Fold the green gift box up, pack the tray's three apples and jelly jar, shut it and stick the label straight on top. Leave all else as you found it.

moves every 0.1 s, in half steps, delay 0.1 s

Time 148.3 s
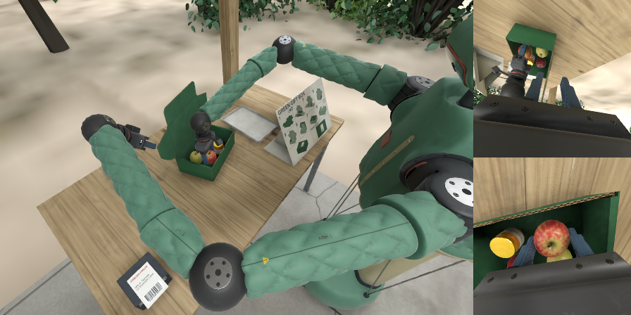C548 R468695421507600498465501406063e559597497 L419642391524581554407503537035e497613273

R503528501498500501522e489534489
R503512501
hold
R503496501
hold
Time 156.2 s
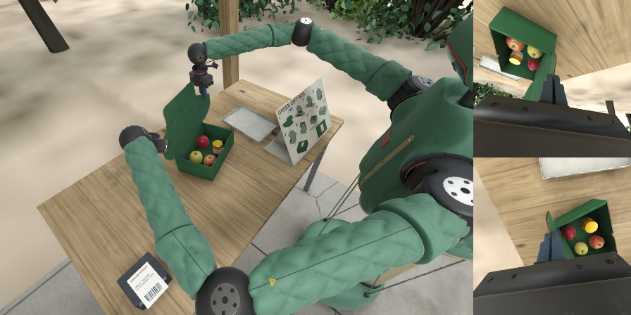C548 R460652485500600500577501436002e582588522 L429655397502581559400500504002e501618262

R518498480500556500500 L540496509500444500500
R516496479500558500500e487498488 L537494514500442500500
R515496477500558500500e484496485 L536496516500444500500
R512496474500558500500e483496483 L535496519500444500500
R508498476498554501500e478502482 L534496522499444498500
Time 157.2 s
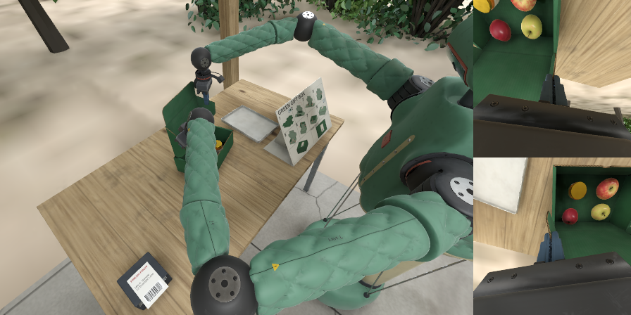C548 R464652472499600501482501402002e583581520 L445655406448580530450500414002e500606264

R526514473506540528500e520490514 L538516516512460526500
R541524474512526543500 L546528502517476539500
R552536479516510549500 L548542491518490549500
R551542481517500551500e520512518 L542548487517500551500e504568488
R546550485519494551500e533522531 L534554483515506552500e507572485
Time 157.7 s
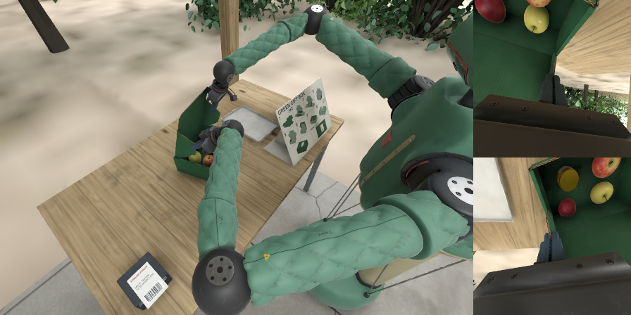C548 R472657466471595512458498409002e593577527 L455662408423559523473503404002e498614270

R543554490519492546500 L528556483513508551500e509574490
R536550493518492538500 L521552488510506543500e507566495
R524540495512494527533 L512538493506504532500
R514524497506498515500 L507520495502502516500
hold
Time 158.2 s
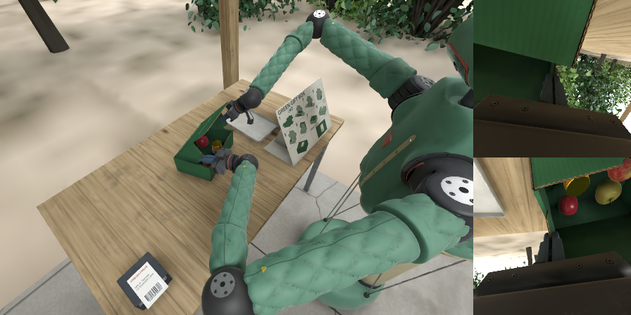C548 R482670463433570524465499406014e600584534 L462676404407516533466502406002e501631266

R503496501499500498500 L502496499499500503500
R506492500
R521476492
R538456488501496497539e517476504
R544438498505480490500e538454509
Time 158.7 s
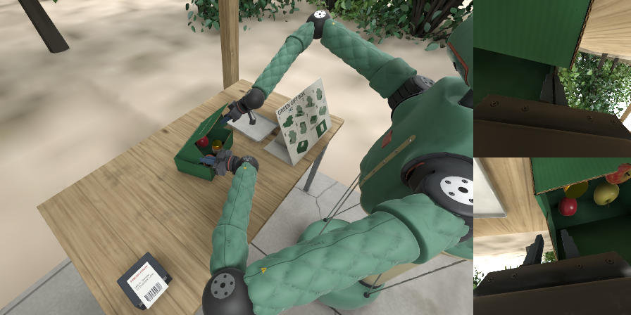C548 R485668462434571524465499406035e602584535 L462676404407516534466501406002e501632265

R538432516510464481500e554446514
R527436533514452475500e558446512
R516448537515446473500e547452506
R512450543517444470500
R511450541517444470500
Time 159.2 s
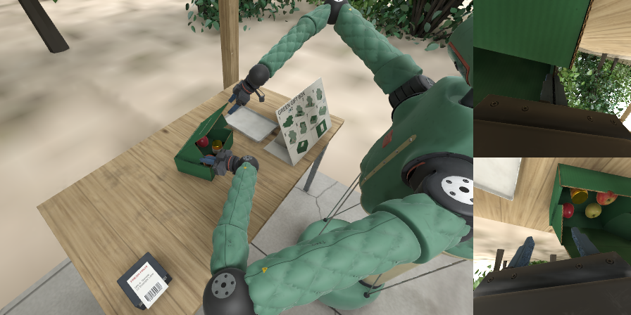C548 R492652469442581508505514401074e617570539 L462676404407516534466501406002e501631265

R509450535517446472500
R503450526519444470500
R489454504519442470500
R473458478519440470500e427484459
R456462450517442470500e399480440
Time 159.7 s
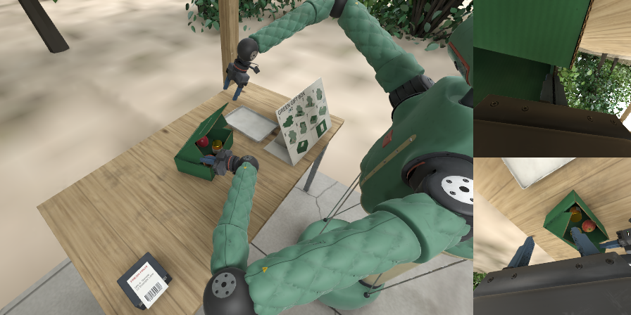C548 R492640475465594498558519421074e621563538 L462676404407516534466501406002e501632265

R441462428517442470500e374482421
R437470417517446472500e367490411
R441482417516452475500e374500408
R456504427511466483500e397512423
R472526442506484493500e427520446
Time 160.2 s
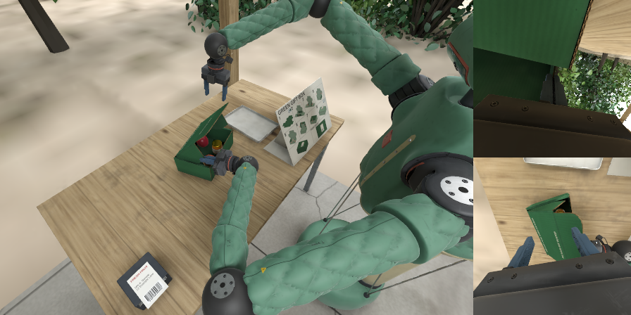C548 R476633456492600501592508462074e593557518 L462676404407516534466501406002e501631265

R485534461502496499500e449526468
R492528473e461524476
R498524484e471522485
R504524492e478522491
R512528498e485524499
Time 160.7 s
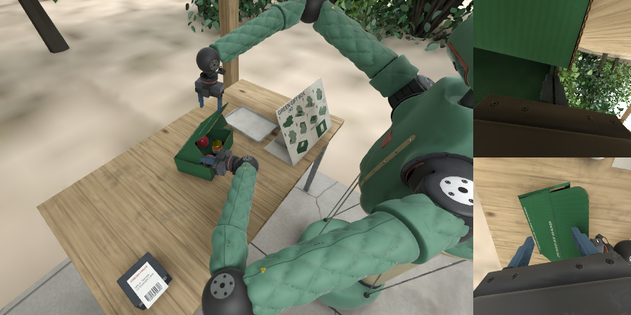C548 R472641447494600503594507465074e582560510 L462676404407516534466501406002e501631265

R522534496e489526504
R524542495e489526504
R522546496e488528502
R516550496e485530499
R510548498e480532497
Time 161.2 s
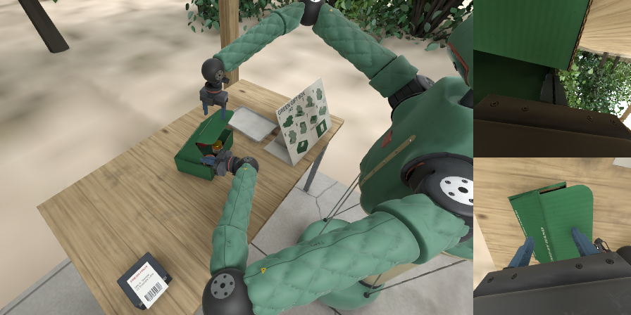C548 R476652445493600502594507465073e582563512 L462677404407514534465501406002e501632265

R501544502e477534496
R491540505500498500497e473534491
R489530506499498498500e472534489
R493518505499500498495
R498512505499500498500
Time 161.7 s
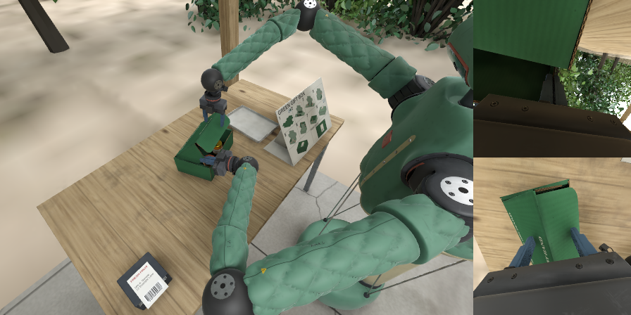C548 R474661445495600502594505466069e579568511 L462677404407516534466501406002e501632265

R500510504500500500494
R500510504501502504500
R500510504503500509490
R496510506506500515490
R498510505506500517495
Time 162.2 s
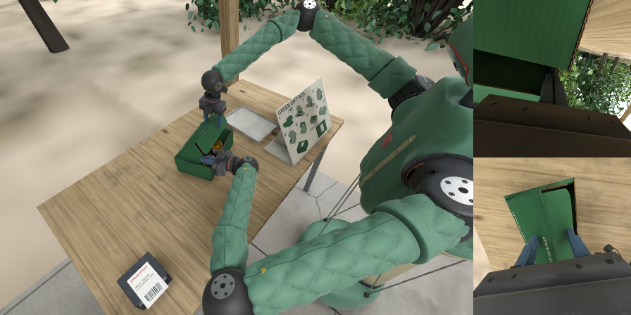C548 R473662446490599504593511466055e579568511 L462677404407515534466501406002e501632265

R498510505506500515500
R500510504505500513500
R500508504
R500506504501500502500e489510493
hold
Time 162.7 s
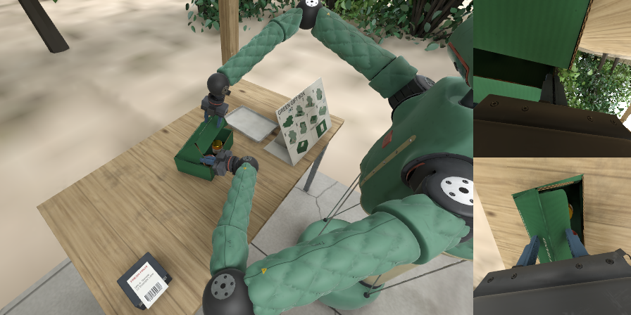C548 R472663446479597508591522466052e581566512 L462677404407516534466501406002e501632265

hold
R503504503 L503496501499498503528
hold
hold
L503496501
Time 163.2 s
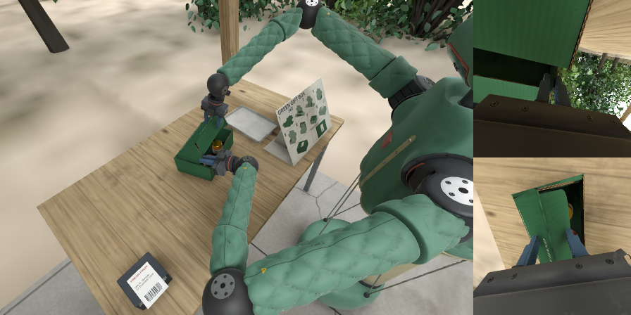C548 R471663446479597508591522466052e581566512 L462676404407516534466501406021e501632265

R503502503500500500494 L504498500500500500500
R499502503502502506500 L527494492
R497504503504504511500 L552488479e505502485
R499502503503502509500 L549472450513498495500e517498455
L532454420531494491500e533498417
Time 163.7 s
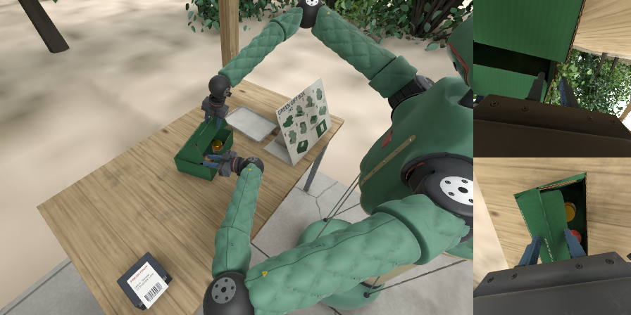C548 R471664447475596510590527465047e581565512 L468675401407516534466502406030e502632263

R504504500503500507500 L500448397542492487500e551500389
R509512497506502515500 L475444392546492485500e560490380
R514524497508502521500 L463446388538494488500e568482379
R518530496509500524500 L467454389525498493508e573478387
R518534497510500526500e491524505 L472464385503500501500e575470391
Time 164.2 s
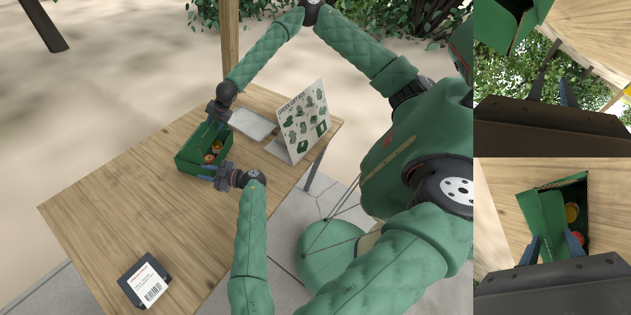C548 R473667446463592514586539466047e582564512 L465661372407515534474539411030e516629234

R516536498510500528500e492550518 L476472379478504510500e585466396
R512534498510500526500e489556517 L486482388458508518500e583468409
R510532498508500522500e485544506 L492494394444510523500e581474421
R508524499506500515500e487528500 L492496398438512528500e585480430
R506514500502500506507 L494498398436512528500e584484434
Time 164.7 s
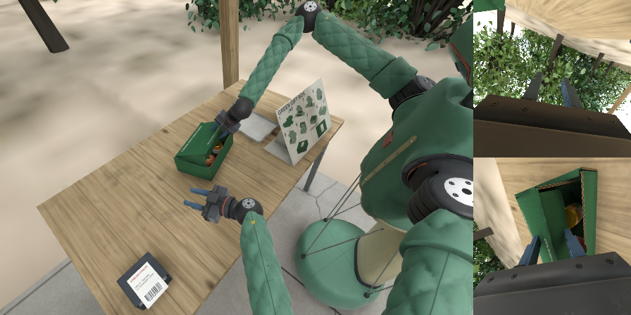C548 R476676445443579522574561471047e582571515 L460657341407513535465505406038e540620206

R506506500497500493500 L496498397435512526500
R508502499491500482514 L495500401437510526500
R513502500488500474500 L495498400438510528500
R513500500490500472507 L496498403440512527500
R515500499489500470500 L496498403437512526500
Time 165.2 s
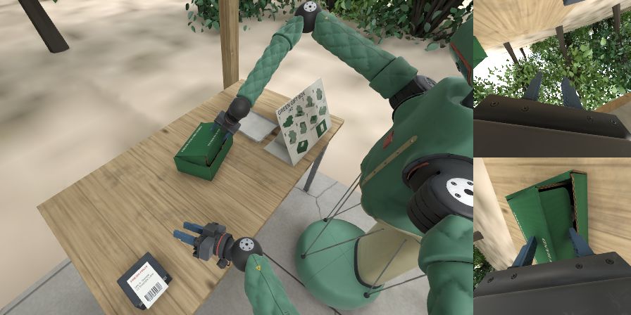C548 R478677444453587518581550469069e581571516 L458657313408511538463444426038e566616188

R512500498487500471508e488508492 L496498399435512526500
R516508496489500476500e486512490 L498498403438512527500
R518514496493500481496 L495500401438510528500
R516526496494500485500e485518495 L494516404439510525500e554500484
R510532498495500487496e478532493 L494534408441510524500
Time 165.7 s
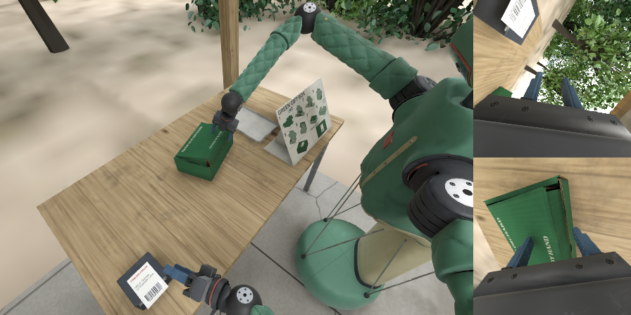C548 R481679443472595511589530466077e581572515 L456658288410512541475407472038e590614178

R506532500496500489500e479538495 L493556430454508519500
R504526500496500489500e481534494 L495576457471506513500
R503514501e485522493 L494584485485504506500
R501504502e489510493 L494584496
L496574501
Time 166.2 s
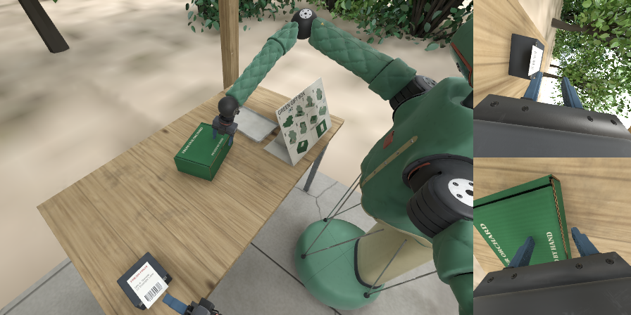C548 R482687442481598507591520465073e578578515 L453678272411514543489401509038e594616177

R503498501 L499556503
L501532504
hold
hold
hold
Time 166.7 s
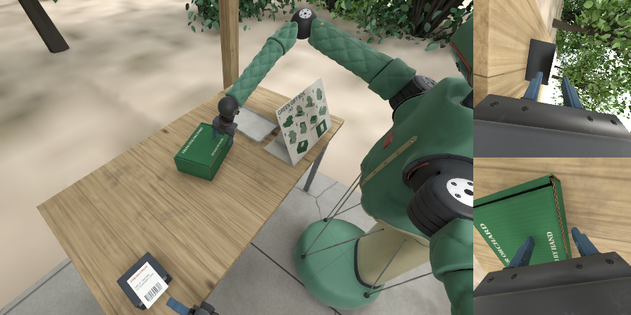C548 R482687442481598507591520465074e578577515 L453689272411514543489401509038e587617179

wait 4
R503500503
hold
hold
R503486501 L493498505
R501470502 L482500509
R500454504 L471500515
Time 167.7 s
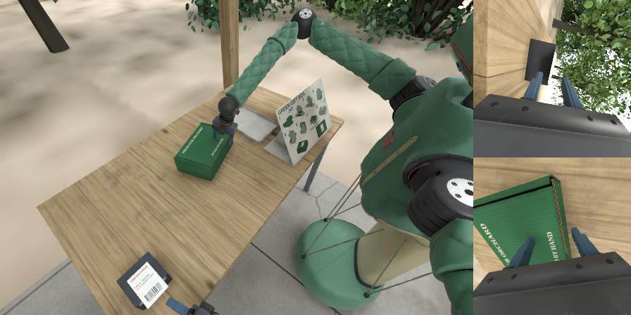C548 R482687442481598507591520465073e578577515 L452689272411514543489401509038e586617180

R497446510499500498460e503484497 L464500518
R485454527497500493460e499494496 L461500517501498502500
R468464546496500489460e495508498 L464500518
R458474558495500487460e485524495 L470502516
R455480562493500488470e483530496 L478498510
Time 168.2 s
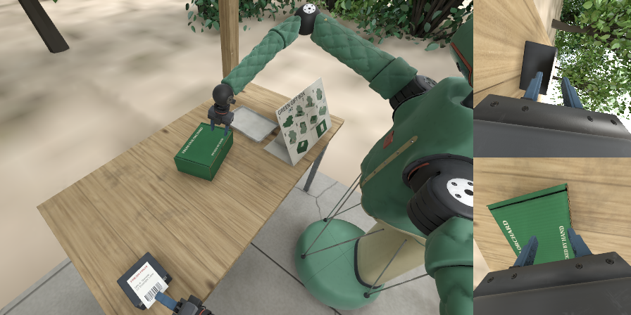C548 R479675446485599506592516465059e581574516 L443690276410513542489401508038e575618184

R457482561493500488500e477530489 L489496506
R458482560496500489500 L499494503498500501462
R465484549497500491500
R475488537497500493500 L504496499
R487492522
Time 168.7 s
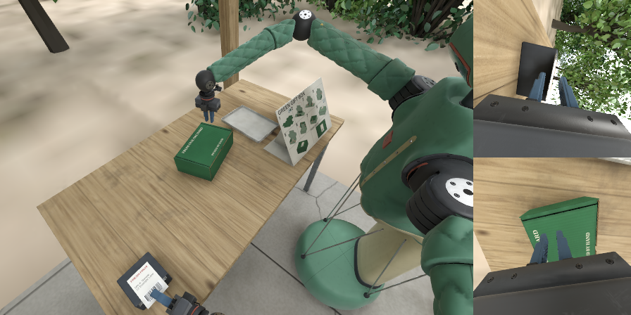C548 R466670463498600500593502464018e578579515 L439691278410513542490401509017e572618185

hold
hold
hold
hold
hold
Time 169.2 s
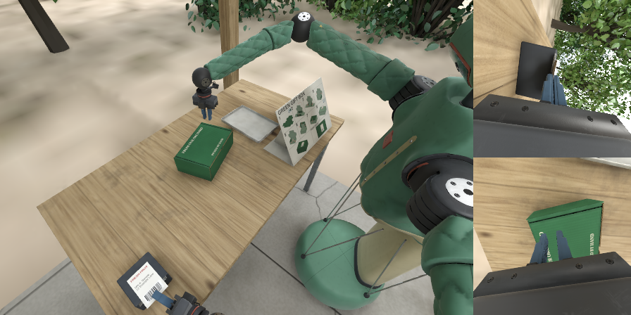C548 R464670466500600500593500464018e577581515 L439690278410513542490401509000e572618185

L503492501496498495500
L501482502492498490500
L499470503489500487500
L497464503488500485500
L495464504488498485500
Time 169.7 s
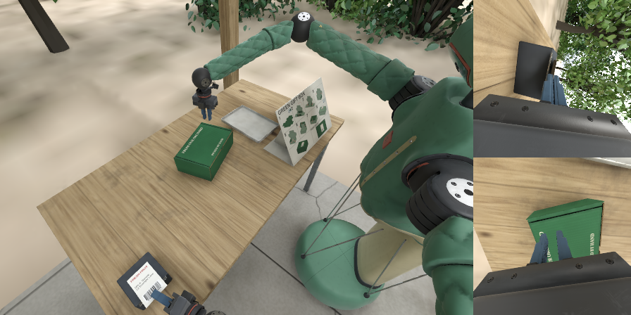C548 R464670466500600500593500464018e577581515 L438687279411520542484402513000e574617184

L496464506488498485500
L498458507492500490500
L503448503496500495500
L509434501497500497500
L511424502
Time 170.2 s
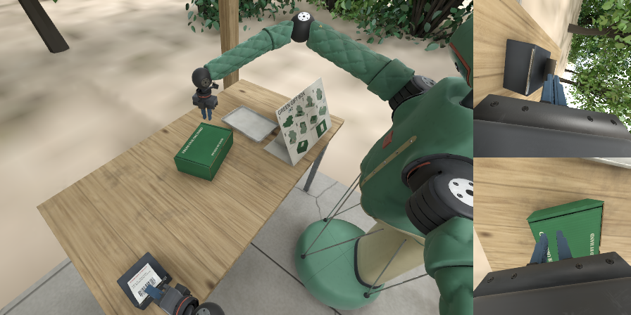C548 R463670466500600500593500464018e577581515 L437677279414532539474406521000e578616183

L514428527500498500500
L517444562501496502500
L516466590500494500500
L517486603500492500500
L519496608500492500500
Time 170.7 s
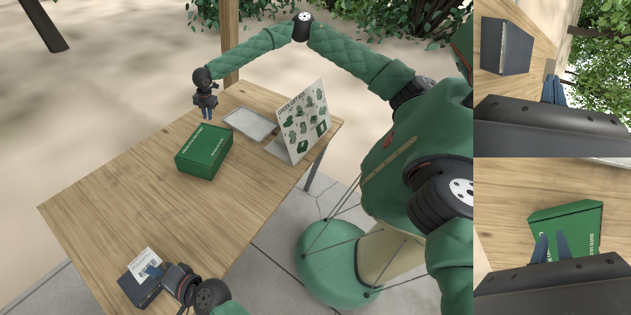C548 R464670466500600500593500464018e577581515 L441662291413533536473406521000e576615183

L521498607501494502500e407498548
L521496607501494502500e403496553
L520494610500494500500e399496561
L520498610500494500500e398502570
L519498608500492500500e398498574
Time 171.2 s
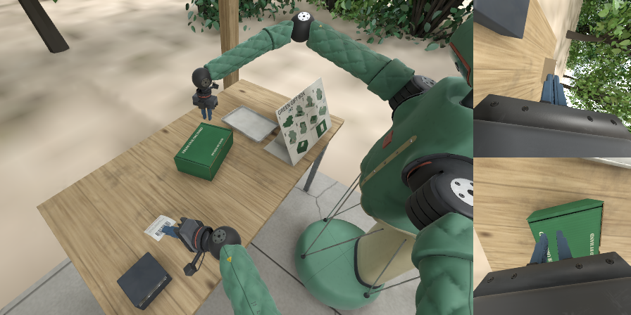C548 R464670466500600500593500464018e577581515 L445662320411533531472406519000e554615195

L520498606500492500500e400502582
L519494608498494501500e401500588
L518496606498494501500e405504595
L521496607500492500500e406506603
L521498607500492500500e411504606
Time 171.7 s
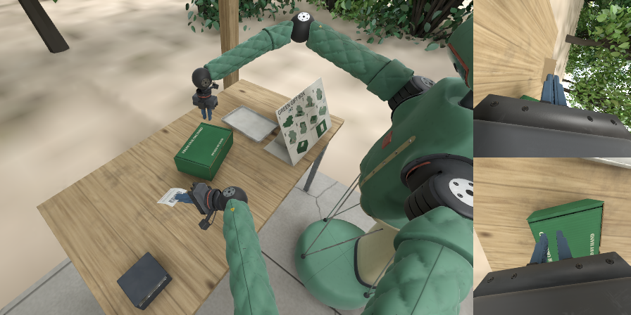C548 R464670466500600500593500464018e577581515 L450662349409533525471406517000e529614216

Re484506487 L519498608500494500500e419508614
L519496608500494500500e424508616
L521496607500492500500e428508623
L520498606500492500500e437516624
L520496610500494500500e444518625
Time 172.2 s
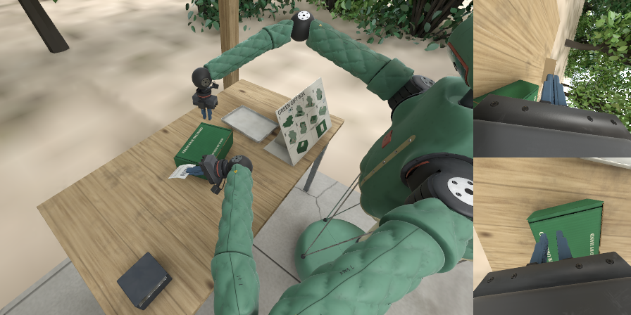C548 R464670466500600500593500464018e577579514 L454663378408533518469406515000e508615245

L521496607500494500500e451512627
L523500609501494502500e458516627
L523500609501494502500e465516628
L525502608500494500500e472518630
L526502597e481518616
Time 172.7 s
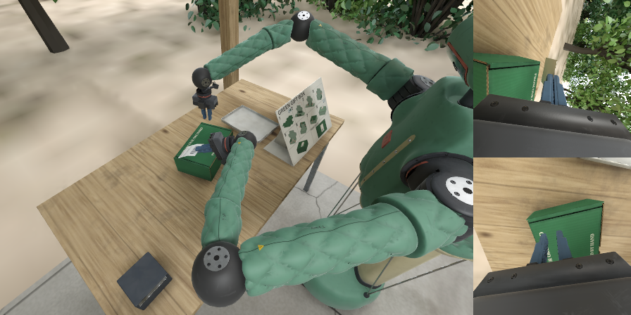C548 R464670466500600500593500464018e577579514 L459663408406533513469406513000e496618278

L527502590500498500500e488520605
L529504583500498500500e493520601
L527508579e497520595
L526508569
L522506554
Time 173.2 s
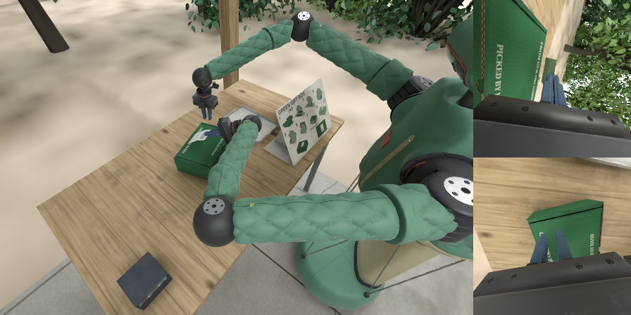C548 R464670466500600500593500464018e577579515 L466665433406533510468406512000e493621306

L515504529
L505498509
hold
hold
hold
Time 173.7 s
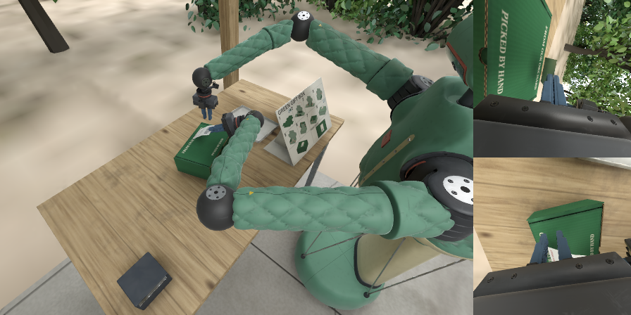C548 R464670466500600500593500464018e577579515 L469667441406533510468406512000e493623314

hold
hold
L500498496
hold
hold
L501496497
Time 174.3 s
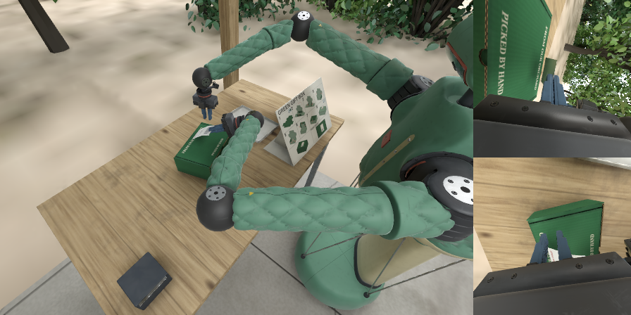C548 R464670466500600500593500464018e577579515 L469667440406533510468406512000e493623314

hold
R499498492 L501500497
R494500479 L501512497
R489502466 L503524497501500502500
R484506452 L509532495502500506500e503524507
R482508445 L512534493503500509500e503526507
R482508441 L516534492504500511500e504530511
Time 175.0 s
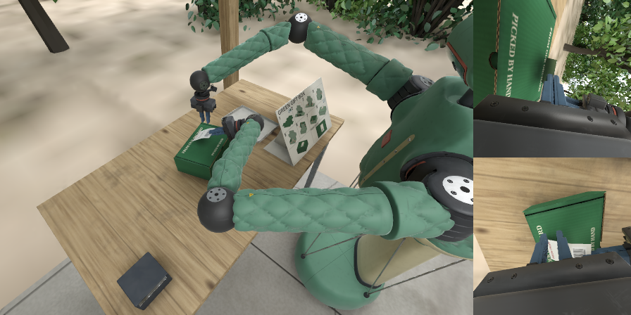C548 R462671461500600500593500464018e573580511 L469671440406532510469406512000e493626314

R483510444 L516536492504500511500e505532513
R486516452 L511528496504500511500
R490524463 L507522497503500507500
R493524477
R498520488e475526477
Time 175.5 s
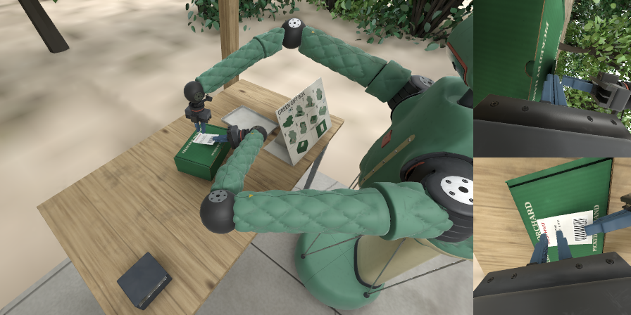C548 R457675447500600500593500464018e566583503 L472680439403522511479403509000e494632316

R502522493
R502522495500500500500
R501524497
R500520500
R502516499
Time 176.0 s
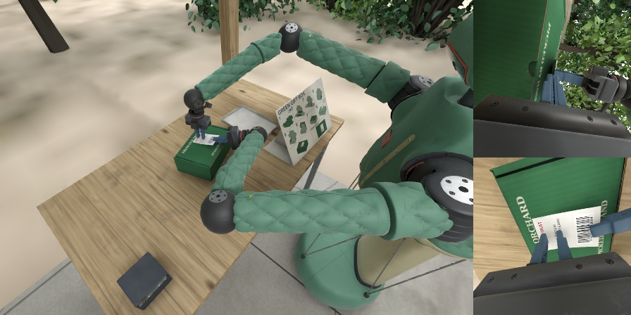C548 R456683445500600500593500464018e563587501 L472681439403522511479403508000e494632316

R502512499 L501494497500500500513
L501490497
L502488499
L504490499
L507494495
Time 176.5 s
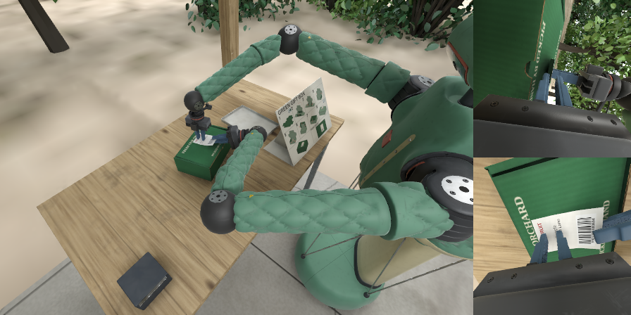C548 R456685445500600500593500464018e563588501 L472680439403522511479403508013e494632316

L510494486
L517492477
R502508499 L525490465
R502504499 L524488457501504502540e499496462
R502494499 L513482442501512502540e498480430
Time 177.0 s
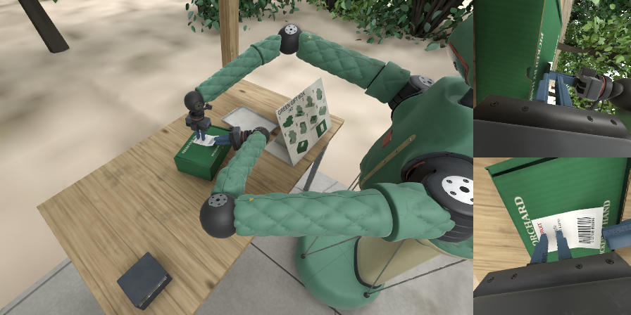C548 R456685445500600500593500464018e563588501 L476679434403522512479403508013e494632312

R507482497 L495476429500522500540e500466391
R519472493 L477468415500534500540e509452353
R533472486e504488500 L467462410500540500521e526448330
R544482481 L465462406500544500500e539450319
R547492483 L463462407500544500500e553452322
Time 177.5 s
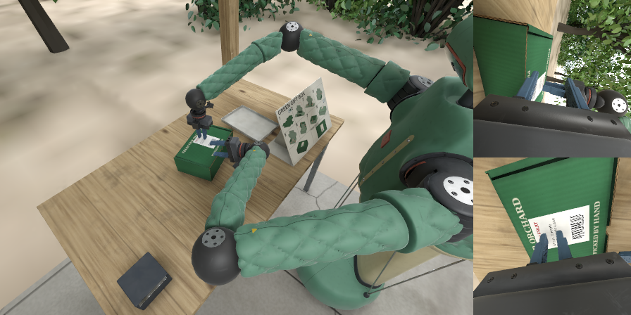C548 R459681443500600500593500464018e565584502 L473672415408522534482403513053e496621280

R544504486 L464464409500544500500e566464333
R534510489 L465468411500544500500e576474344
R522520496 L464468409500544500500e583480356
R511520500 L463464407500544500500
R506520500 L470468419500538500500
